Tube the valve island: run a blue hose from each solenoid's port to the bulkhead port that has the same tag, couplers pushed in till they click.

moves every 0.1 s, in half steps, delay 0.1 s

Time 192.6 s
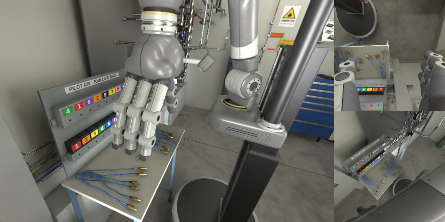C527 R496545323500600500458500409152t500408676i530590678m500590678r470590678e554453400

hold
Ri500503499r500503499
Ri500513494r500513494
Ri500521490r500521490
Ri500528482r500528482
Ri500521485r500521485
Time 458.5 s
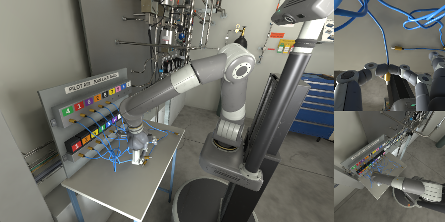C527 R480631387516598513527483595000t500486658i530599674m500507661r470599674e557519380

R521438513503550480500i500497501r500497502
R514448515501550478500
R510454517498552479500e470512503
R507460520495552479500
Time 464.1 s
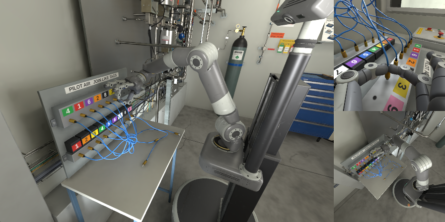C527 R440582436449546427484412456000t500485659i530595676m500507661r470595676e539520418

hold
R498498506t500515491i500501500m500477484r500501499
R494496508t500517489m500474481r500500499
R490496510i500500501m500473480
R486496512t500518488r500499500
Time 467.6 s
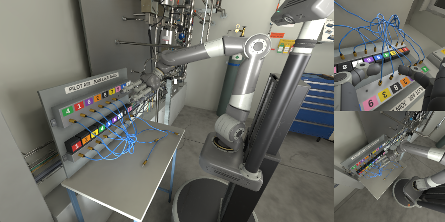C527 R465582426445574463490450414037t500469658i530623659m500529660r470625657e596507427

R552572466516452492500
R554576470516452495500
R557580477514450498500
R559582484512450501500
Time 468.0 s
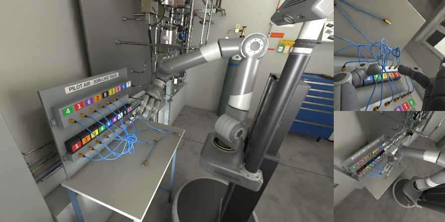C527 R477598418464582457521462410037t500469658i530623659m500529660r470625657e592507426

R555586486512450501500
R544584480514450501500
R529582474520454500500
R510574465528458496500
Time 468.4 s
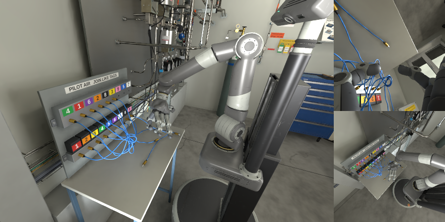C527 R489617414480587454555471422037t500469658i530623659m500529660r470625657e584507422

R492568457532460494500
R474566454535466493500e424514427
R467564461532474494500e424520417
R466562472525480496500
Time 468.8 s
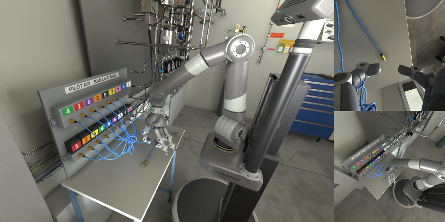C527 R488633406496596471576484436037t500469658i530623659m500529660r470625657e569508410

R469556488516488499500
R477542498507494500500
R486528502503498500500
R493514502
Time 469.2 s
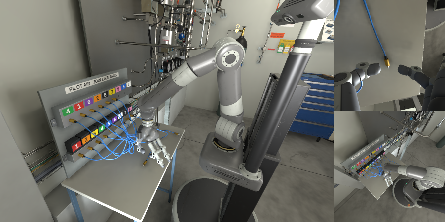C527 R482645402501599484582490444037t500469658i530623659m500529660r470625657e555514397

hold
hold
hold
hold
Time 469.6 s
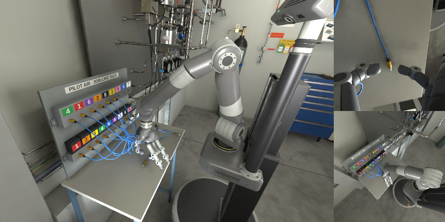C527 R481647402501599485582490444037t500469658i530623659m500529660r470625657e553515396

R500508500498498499500t500505500m500495500
R502518501498496499500
R500524503498494499500m500495500
R502526501498494499500t500503500m500495500
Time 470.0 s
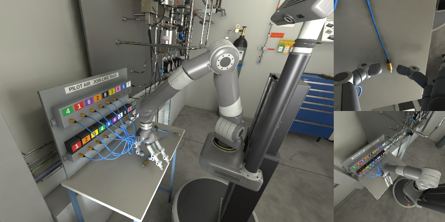C527 R481650402502599484583489445030t500472658i530623659m500525660r470625657e551516396

R500526500t500503500m500495500
R500524500m500495500
R500516500t500503500m500495500
R500510500t500504500m500495500
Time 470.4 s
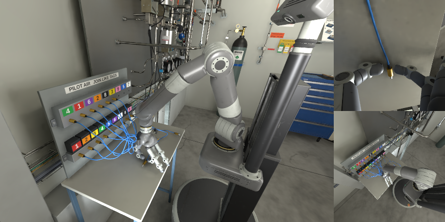C527 R481655402503599483584488447022t500475658i530623659m500520660r470625657e547518394

Rt500504500m500495500
Rt500504500m500495500
Rt500504500m500495500
R500502500t500504500m500495500
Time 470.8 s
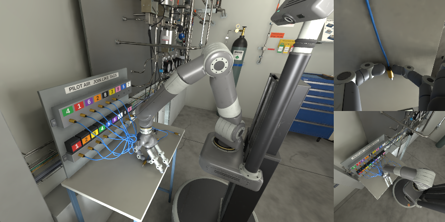C527 R481656402503599483584489447012t500479658i530623659m500514660r470625657e546518394

Rt500504500m500495500
Rt500504500m500495500
Rt500504500m500496500
Rt500501499m500497498
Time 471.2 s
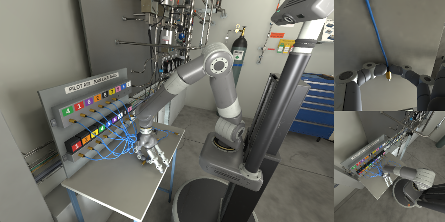C527 R481656403503599483584489447003t500483658i530623659m500509661r470625657e546519394

R502498501t500505497i500499501m500492495r500497503
R502492501t500507495i500495504m500488492r500493506
R500484500t500506497i500492506m500491496r500491507
R500478500t500504498i500491507m500494497r500492506
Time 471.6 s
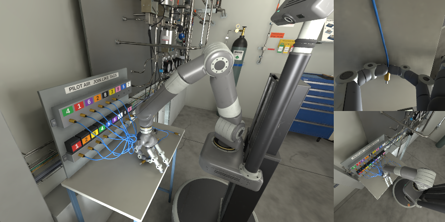C527 R481655403503599483584489447000t500485657i530620661m500507659r470621661e547518394

R500474500t500503499i500492506m500495498r500492506
R500472500i500492505r500492505
R500482500i500492505r500492505
Ri500492505r500492505
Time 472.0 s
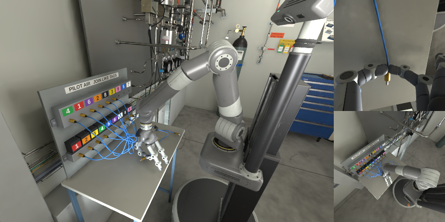C527 R481650403503599483584489447000t500485657i530609669m500507660r470610668e550516396

Rt500504499i500492505m500494497r500492505
Ri500493504r500492505
R502496501r500492504
R508482503498504499500
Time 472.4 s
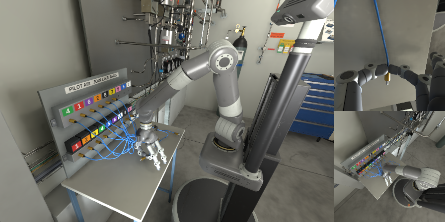C527 R481649403503599483584489447000t500485658i530601674m500507660r470601674e551516396

R518466506497510500500t500504498i500498501m500493496
R526446512493516500500i500498501r500497501
R530428517489524495500
R527416524483532490500t500505498
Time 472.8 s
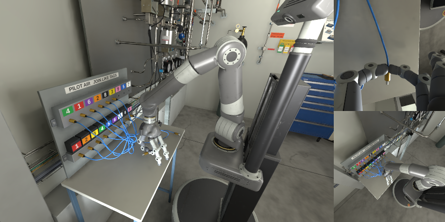C527 R485640404501598479579486440000t500485658i530598675m500507660r470596676e558512401

R520412527479538485500t500506497i500499500m500491495
R506420529474540481500m500490494
R494434528471538479500t500507496i500499500m500488493
R484444528469536482500t500508496i500497501m500487492
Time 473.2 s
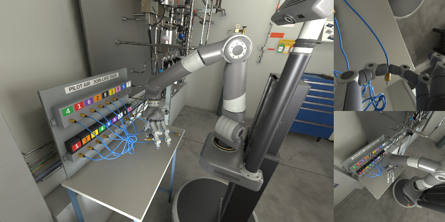C527 R488622410504593462556467424000t500486658i530597675m500507660r470595676e568508411

R479446532466536485500t500509495m500485491
R474446536464538488500
R469448539465538494500
R461448543466538500500
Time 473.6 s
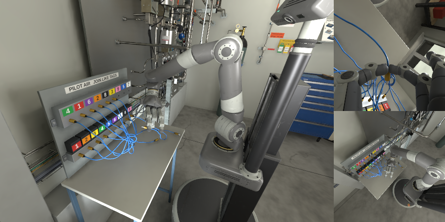C527 R484610416498580440530443423000t500486658i530595676m500507660r470595676e562510412

R453448547463540503500
R448452551464540501500
R445454554464540498500e455518521
R444454553464538496500
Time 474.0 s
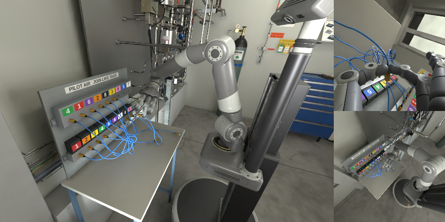C527 R472597428475560424506422437000t500486658i530594676m500507660r470595676e553513418

R441456551464536496500
R439460550464534498500
R436464547467532501500
R439472540476526502500
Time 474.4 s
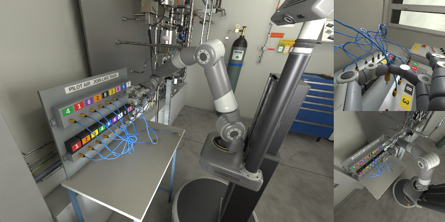C527 R460588437458542420492410457000t500486658i530594676m500507660r470595676e547516424

R446480530483518503500
R457490521490512503500
R468494514
R484498505t500508495m500487492r500499500
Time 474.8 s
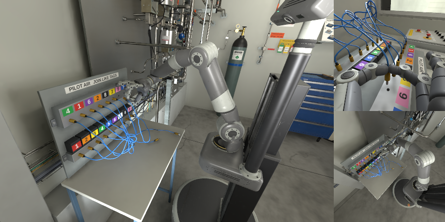C527 R449584443449533421488406468000t500486658i530594676m500507660r470595676e542519428

Rt500506497i500499500m500491495r500499501
R500500500500502500500t500505498m500492496
hold
Ri500501500
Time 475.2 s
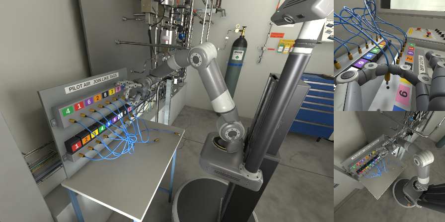C527 R448584444448533422488406468000t500486658i530593676m500507661r470594677e541520429

Rt500505497
hold
hold
hold
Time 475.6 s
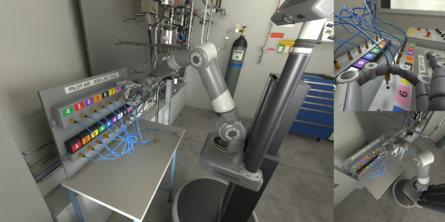C527 R448584444448533422488406468000t500486659i530595676m500507661r470594677e541519429

hold
hold
hold
hold
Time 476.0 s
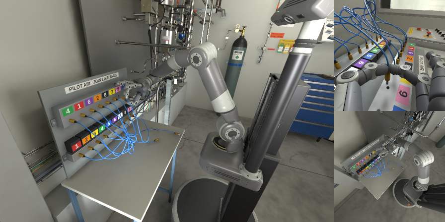C527 R448584444448533422488406468000t500486659i530595676m500507661r470594677e541519429

hold
R494496505
R487494508
R485496507
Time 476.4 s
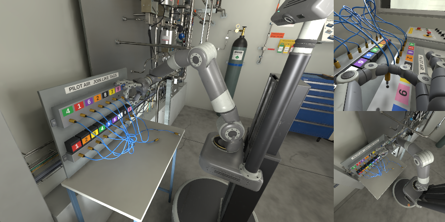C527 R447583444448533422488406468000t500486659i530595676m500507661r470594677e541520429

R486500502
R487500501
R489500502
R495498504
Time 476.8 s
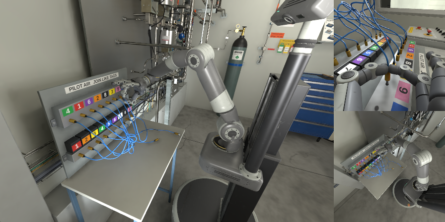C527 R443583445448533422488406468000t500486659i530595676m500507661r470594677e538521430

R500498507
R502496511m500491495r500500499
R502496514t500506496m500490494
R502494514t500507496m500489493r500501499
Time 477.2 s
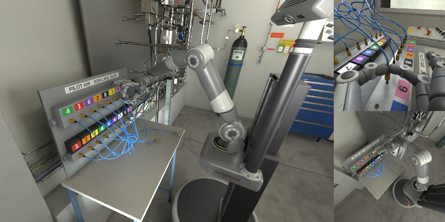C527 R444583446448533421488406468000t500485659i530595676m500507661r470594677e538521431

R501494513t500509495m500487492
R499496512t500510494m500485490
R497496510m500484489
Rt500511493
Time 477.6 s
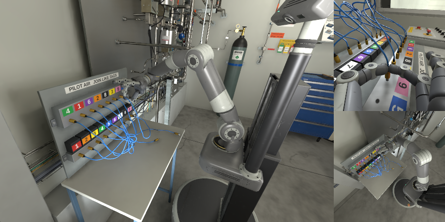C527 R444582448448534421488406468000t500485659i530595676m500507661r470595676e538521432

hold
R496500505500502503500
Re495502494
R498498506
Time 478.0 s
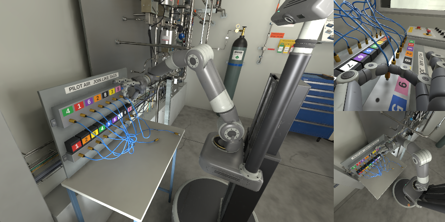C527 R444582448448533421489406468000t500485659i530595676m500507661r470595676e538522432

hold
hold
hold
hold
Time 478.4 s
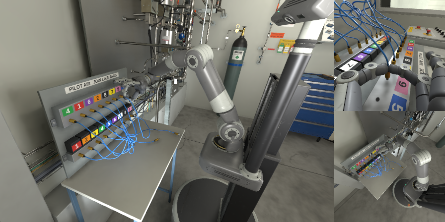C527 R444582448448533422489406468000t500485659i530595676m500507661r470595676e538522431

hold
hold
hold
hold
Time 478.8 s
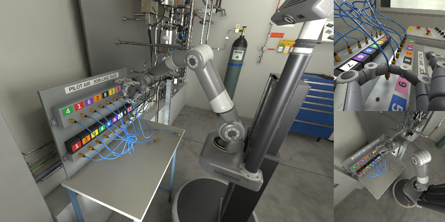C527 R444582448448533422489406468000t500485659i530595676m500507661r470595676e538522431

hold
hold
hold
hold
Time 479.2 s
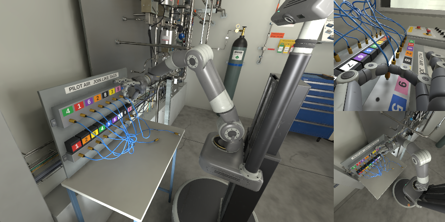C527 R444582448448533422489406468000t500485659i530595676m500507661r470595676e538522431

hold
hold
hold
R494498508t500513492i500501499m500481487r500501500
R492498511t500517489m500474481
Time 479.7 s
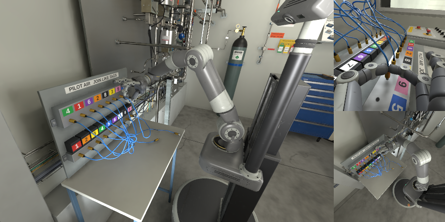C527 R444582448448533422489406468000t500485659i530595676m500507661r470595676e538522431

R489498512t500518488m500473480
R486498509r500499500
R479496512t500518488m500472479
R472496514
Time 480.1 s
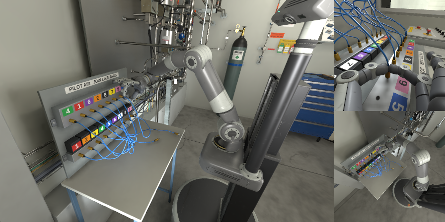C527 R443582449448533421489406467000t500485659i530595676m500507662r470595676e537523432

R474498516
R480498510i500499501
R489498509
R496498505
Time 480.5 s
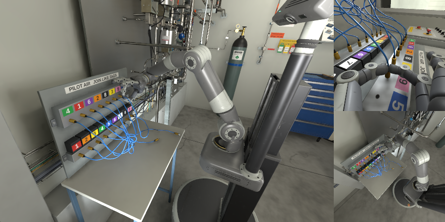C527 R442582449448533421489406468000t500485659i530595676m500507662r470595676e536524433

R501498506
R504498505
R504498505
hold
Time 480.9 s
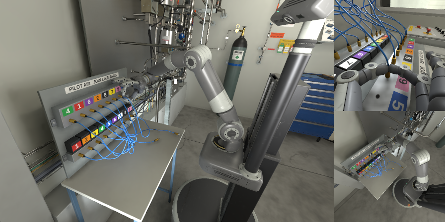C527 R442582449448533421489406468000t500486659i530595676m500507662r470595676e537523433

hold
R502498504t500516489i500503499m500476481r500503499
R502498501t500504495i500514492m500493491r500513494
Rt500489498i500517491m500514497r500522487
R503498502t500483500i500526482m500522498r500521486
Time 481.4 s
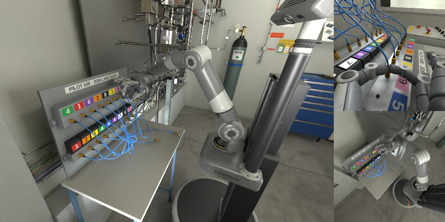C527 R442582449448533422489406468000t500485659i530598675m500507662r470598675e537523432

R514492508500502500500t500481501i500518487m500524500r500516489
R528486513499504502500t500488501i500513490m500514501r500511492
R552476513496510505500t500495500r500507495
R573474509494516508500r500503497
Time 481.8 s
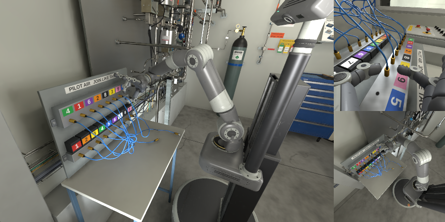C527 R445580451446532422489406468036t500469659i530622659m500529660r470621660e539521432

R588494498496516509500t500501499
R593528491501510508500t500501500r500501499e560472479
R580566489509496504500r500504496e516492492
R563592492514484501500e472512507
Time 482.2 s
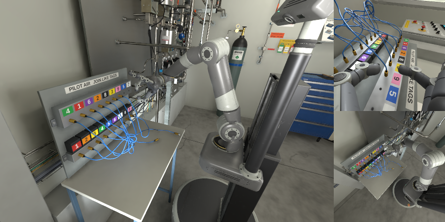C527 R464580451436527428492404472038t500469658i530625657m500530660r470621660e554513428

R552608496520476497500r500504496e443526513
R548610498522470497500r500504496
R550608499525464496500r500503497
R554602505527460497500
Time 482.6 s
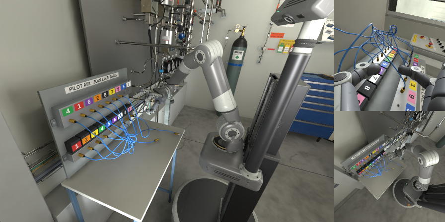C527 R477602450447536423498409458037t500469658i530625657m500530660r470622659e545517430

R559582511527458500500
R560564517529456501500r500503497e449534492
R559546521529454504500e457528481
R556530521528452506500
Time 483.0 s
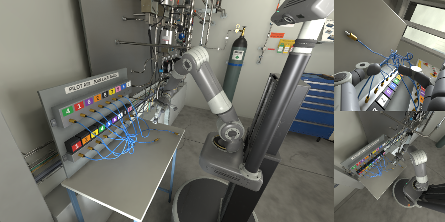C527 R490621452471552420515419443037t500469658i530625657m500530660r470621660e532525432

R557516524527452507500
R557506527526452509500r500503497
R556498529523452512500
R556490531522452514500e494500464
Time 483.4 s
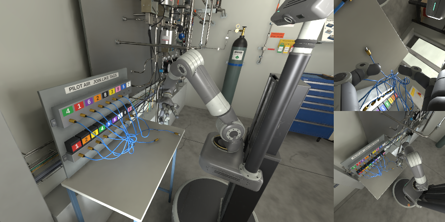C527 R504626457495567426541434438037t500469658i530625657m500530660r470621661e527528427

R555488530522452514500r500503497
R550488527521452515500
R546490526519450514500r500503497
R542494528517450515500r500503497
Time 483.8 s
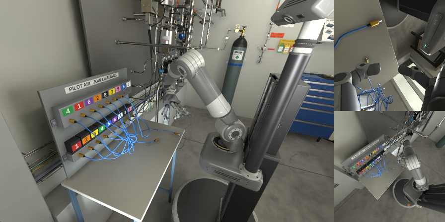C527 R516624464511578439569450449037t500469658i530625657m500530660r470619662e527528419

R534498525517450515500r500503497
R531500522515450516500r500503497e507496460
R524504518514450515500
R517510517512450514500
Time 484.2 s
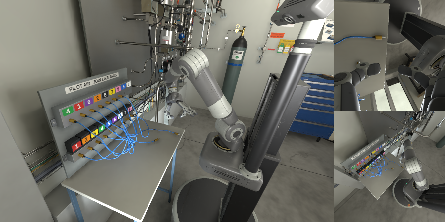C527 R525624469522586454590464474037t500469658i530625657m500530660r470616664e529526411

R510514517512450514500
R505516514513450512500r500506495
R497522510513448512500
R490526507512448514500
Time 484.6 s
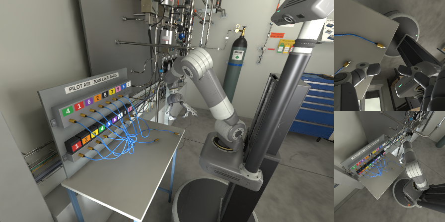C527 R528627473526592471596475508037t500469658i530625657m500530660r470616665e532525404

R486530505512450514500r500505496
R485534504512450514500r500505496
R484538501509450514500r500505496
R484540498506454512500r500505496
